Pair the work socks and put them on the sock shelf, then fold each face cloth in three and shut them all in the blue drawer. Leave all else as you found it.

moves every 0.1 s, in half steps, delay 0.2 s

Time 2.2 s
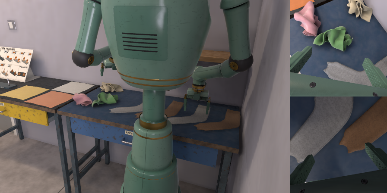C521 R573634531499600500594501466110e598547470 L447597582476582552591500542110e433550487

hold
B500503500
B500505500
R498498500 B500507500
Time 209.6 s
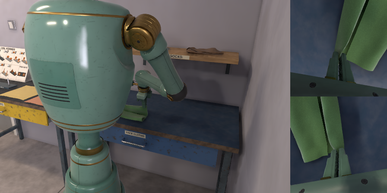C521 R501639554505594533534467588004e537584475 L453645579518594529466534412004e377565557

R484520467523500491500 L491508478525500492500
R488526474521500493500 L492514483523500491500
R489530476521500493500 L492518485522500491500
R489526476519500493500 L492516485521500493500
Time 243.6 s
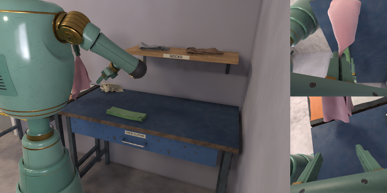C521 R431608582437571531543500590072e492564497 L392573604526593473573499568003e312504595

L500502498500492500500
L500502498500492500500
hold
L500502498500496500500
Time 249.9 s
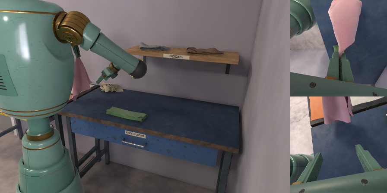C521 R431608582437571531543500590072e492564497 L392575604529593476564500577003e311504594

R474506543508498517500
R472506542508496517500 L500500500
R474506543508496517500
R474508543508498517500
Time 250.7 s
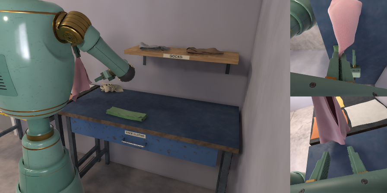C521 R422611598421552532539501592039e477573509 L393575604529593476564500577003e311504594

R484502524505498511500
R495502507
hold
hold
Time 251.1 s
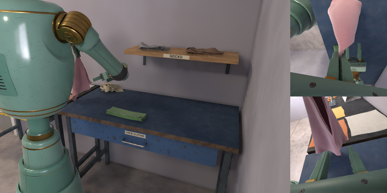C521 R417612606415541533536501593039e468574517 L392575604529593476564500577003e311504594

hold
hold
hold
R500498498
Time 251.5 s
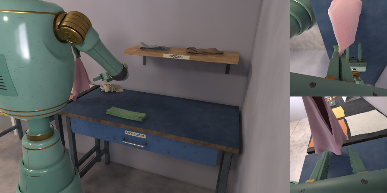C521 R417612606415541533537501593039e467574518 L392575604529593476564500577003e311504594

hold
hold
hold
hold
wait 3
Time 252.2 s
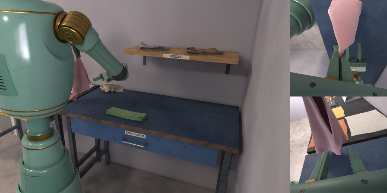C521 R417612606415541533537501593039e468574517 L392575604529593476564500577003e311504594

hold
R485510504502500498496
R470520510
R462522511
R464520509
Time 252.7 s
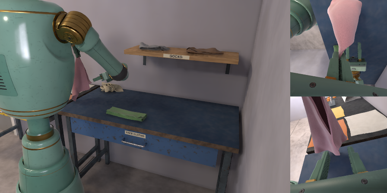C521 R416613607415541533537500593035e467574518 L393575604529593476564500577003e311504594

R475516506
R483510504
R487506504
R487506504
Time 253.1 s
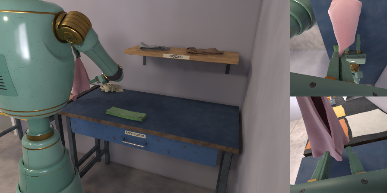C521 R408618609415541533536500593035e460575521 L392575604529593476564500577003e311504594

R492502503
hold
hold
hold
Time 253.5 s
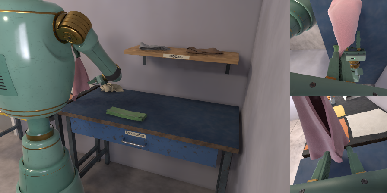C521 R406619610415541533537500593035e458575522 L392575604529593476564500577003e311504594

R500500500500502500496
hold
R500500498500500500496
hold
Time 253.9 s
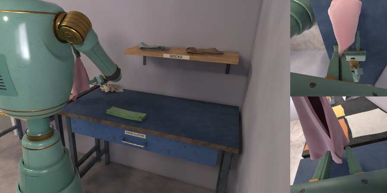C521 R406619610416541534537500593031e458576522 L392575604529593476564500577003e311504594

R500498500500500500496
hold
R498498500500500500496
hold
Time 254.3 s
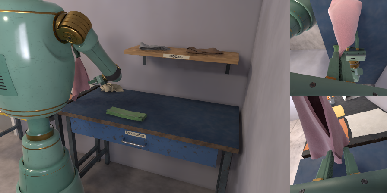C521 R406619610416541534537500593023e458576522 L392575604529593476564500577003e311504594

R500500498500500500496
R500500498
R500500498502500500496
hold
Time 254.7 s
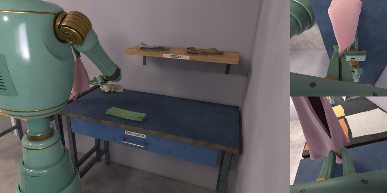C521 R406619610416541534537500593015e458576522 L392575604529593476564500577003e311504594

R500498500500500500497
hold
R498498500500500500497
hold
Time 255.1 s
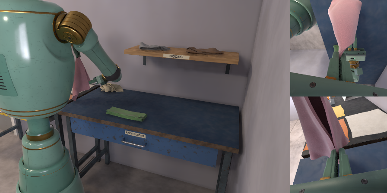C521 R406619610416541534537500593005e458576522 L392575604529593476564500577003e311504594

hold
R500500498
hold
R500498500500500500506
R500498500
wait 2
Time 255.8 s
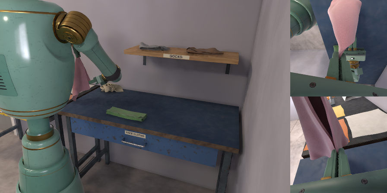C521 R406619610415541534537500593003e458576522 L392575604529593476564500577003e311504594

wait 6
R505492497499500494500 L498500500502514500500
R509486491497500490500 L498500500504530501500
R512484490497500490500 L498500498504534503500
R512484488497500490500 L498500498504534503500
R512484488498500488500 L498500500506534501500
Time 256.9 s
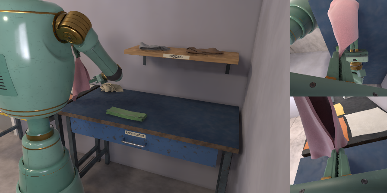C521 R407617609417545534537499593003e461575521 L392575604526593474573499569003e312505595

R512484488498500488500e515496494 L498500500506534501500e520498501
R512484488497498490500e529482496 L498500500504534503500
R512486488497500490500 L498500500504534503500
R516486488498500488500 L498500500504534503500
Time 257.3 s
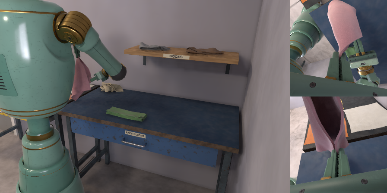C521 R410614607422553533537497593003e466574518 L391575604518594472588497548003e316506595

R514484488498500488500 L496500499504534501500
R512484488497500490500 L496500499504532501500
R510484487497500490500 L496500499504534503500
R512484490498500488500 L496500499506534503500
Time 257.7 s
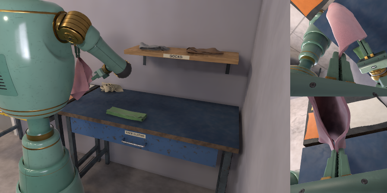C521 R413611604427560532537496593003e473570517 L391575605509595471597498523003e320507595

R514486490498500488500 L498500500506534501500
R514486490497500490500 L498500502504534501500
R514484490497500490500 L495500503504532503500
R516486490498500488500 L497504504506532501500
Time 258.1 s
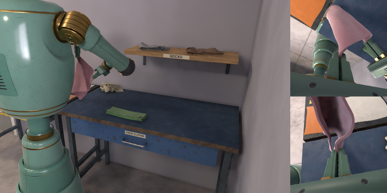C521 R416608602433567531537494593003e478567517 L390576605501596473600498497003e324508595

R517486492500500488500 L499506504506532499500
R517486496502500488500 L497506506508530501500
R519488497502500488500 L497506508508530501500
R519488497500500486500 L499506508508532499500
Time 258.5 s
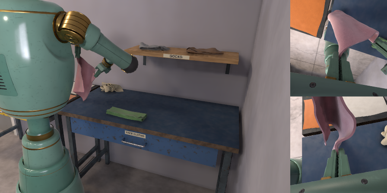C521 R419605600439573531537492593003e481563516 L389577606494597477596499472003e326509595

R517488496500502486500 L499506508508532499500
R517484496502502488500 L497506508506530499500
R519484497502502488500 L497506508506530499500
R517486494502500488500 L497504508508530499500
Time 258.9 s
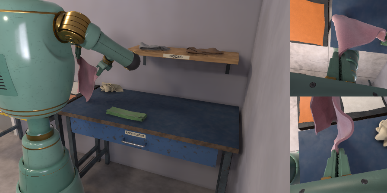C521 R423602599447579532537487592003e484559517 L388578608489598485587502450003e328511595

R517486494502500488500 L497504506508530499500
R519486495500502488500 L497506506508532501500
R519486497500502486500 L499506508508532501500
R517486496502500486500 L499506508508530499500
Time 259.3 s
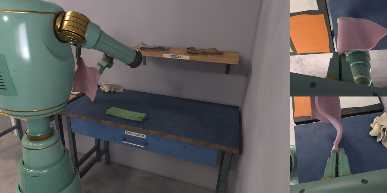C521 R427599598455583533536483592003e487556516 L388580610488599493573504432003e327512596

R517486494502500488500 L497506508506530499500
R519484495500502488500 L497504508506530499500
R517486496500502488500 L499504506508530499500
R512490500502502488500 L501506506508528503500
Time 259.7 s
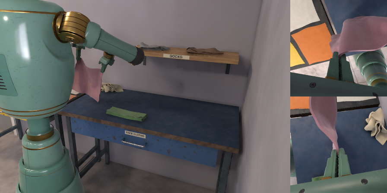C521 R431596598463586534535479591003e489553517 L387581613487599502554509416003e326514596

R508492503501502490500 L499508508509526505500
R505492505501502492500 L499508506509526505500
R506492503501502490500 L499508506509524505500
R506494503501502490500 L499508508509524505500
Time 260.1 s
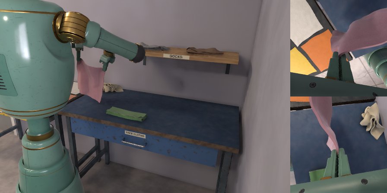C521 R435594598471589535535475591003e489550518 L387583615487599511535515407003e326516596

R506494503501502492500 L499508508509524505500
R508492503501504490500 L499506508507524505500
R506492503503504490500 L499506508507524505500
R506492501501502490500 L499506506509526505500
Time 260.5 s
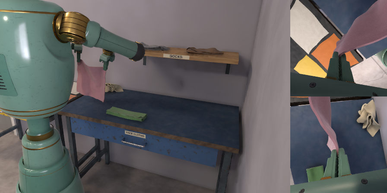C521 R436593599478591536534472590003e489548519 L387585617485597520516522404003e326518596

R508494501501502490500 L501506506509526505500
R506494503501502492500 L501506506509524507500
R506492503501502492500 L501506506509524505500
R508492503501504490500 L501506506509524505500
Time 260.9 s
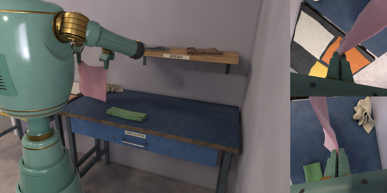C521 R438591599486591538534468589003e489547520 L388586619486595529496528404003e325520596

R506492503501504490500 L499508508509524505500
R506492501501502490500 L499508508509526505500
R508494501501502492500 L501506506507524505500
R504496501 L502502502504514503500
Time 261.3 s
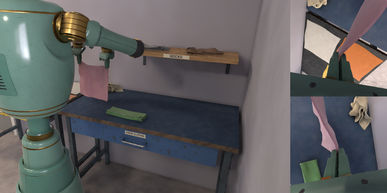C521 R439590600493592539534465587003e488545522 L388588621488592538477534409003e324522596

R502498500500500498500 L500500500
hold
hold
hold
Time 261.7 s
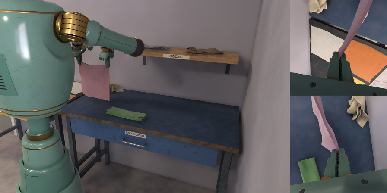C521 R440589600497592540533464587003e488544523 L388589622490590542466536413003e323524596

hold
hold
hold
hold
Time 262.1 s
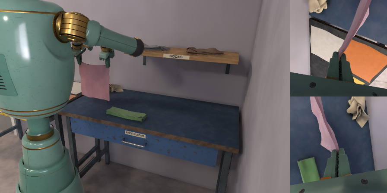C521 R440589600497592540533464587003e488544523 L388589622490590542466536413003e323524596

hold
hold
hold
hold
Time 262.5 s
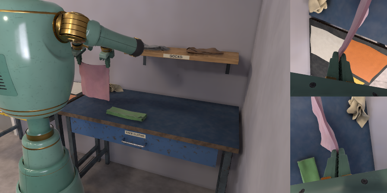C521 R440589600497592540533464587003e488544523 L388589622490590542466536413003e323524596

hold
hold
hold
hold
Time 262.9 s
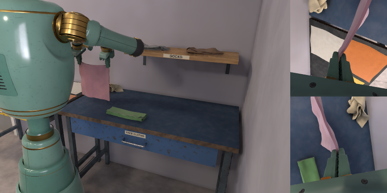C521 R440589600497592540533464587003e488544523 L388589622490590542466536413003e323524596

R499510496502500500500 L498510498502500500500
R499520492504500499500 L499522496504500501500
R499524492 L499524494504500501500
R497524493 L499522492
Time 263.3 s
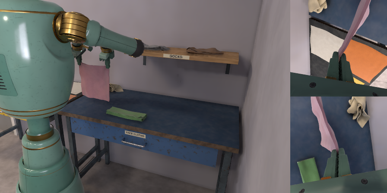C521 R440590600497592540533463587003e488545523 L388590622490590542466537413003e323524596

R492526483 L493524481
R488526474498500502500 L488526470498500500500
R486526468 L487528466496500499500
R487526466496500501500 L487528466494500501500
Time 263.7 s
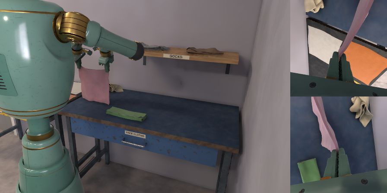C521 R439597597497591541533462587003e488548520 L387596618490589544466538414003e324527596

R487526464496500501500 L488528468
R489528466496500501500 L488528470496500501500
R488528468496500501500 L488526468496500501500
R486528468496500501500 L489526466494500501500
